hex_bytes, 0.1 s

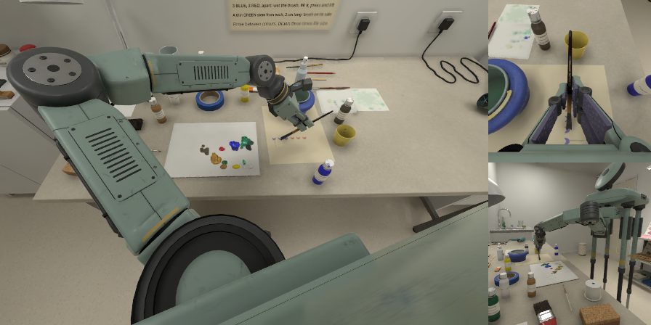R 195 454 444, 67 74 3, 5 -1 -100, 8. Base. Head -20 57. Camera 534, 0 84 54, 100 0 0

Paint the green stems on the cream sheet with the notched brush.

80683F808800800800FFF800800800800800
